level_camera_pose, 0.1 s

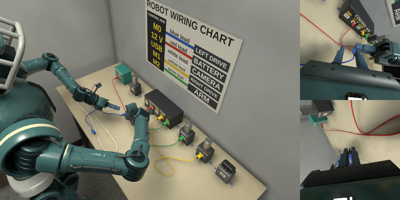R -125 852 770, -40 64 65, 31 77 -56, 11. L -191 831 792, 81 58 11, 49 -57 -66, 34. Base. Camera 954, 0 70 72, 100 0 0
R469713443460564565531577444011 L452708448581558511549443434034 B500500500

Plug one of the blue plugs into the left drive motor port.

R470712443450558565534581453000 L456708443
